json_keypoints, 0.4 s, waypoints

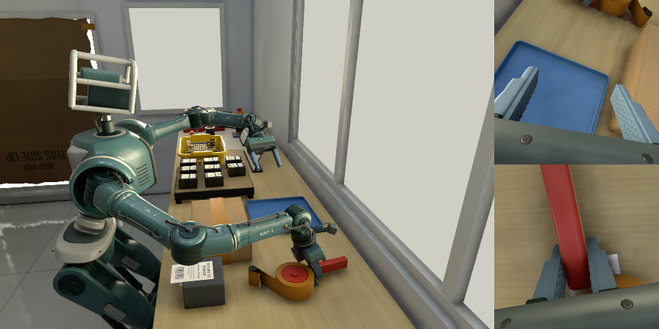R 643 -340 21, 34 5 -94, 18 -98 1, 22. L 576 42 218, 17 -76 -63, -98 -21 -1, 78. Base. Camera 320 -1129 690, 14 92 -36, 99 -15 -1
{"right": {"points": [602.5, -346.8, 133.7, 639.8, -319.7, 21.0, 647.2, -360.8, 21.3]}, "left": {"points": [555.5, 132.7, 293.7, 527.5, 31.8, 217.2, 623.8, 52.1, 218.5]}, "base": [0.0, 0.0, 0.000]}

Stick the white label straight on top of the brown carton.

{"right": {"points": [602.5, -346.8, 133.7, 637.5, -306.9, 20.9, 649.5, -373.6, 21.4]}, "left": {"points": [555.4, 132.8, 293.8, 527.4, 31.9, 217.2, 623.7, 52.2, 218.5]}, "base": [0.0, 0.1, 0.000]}
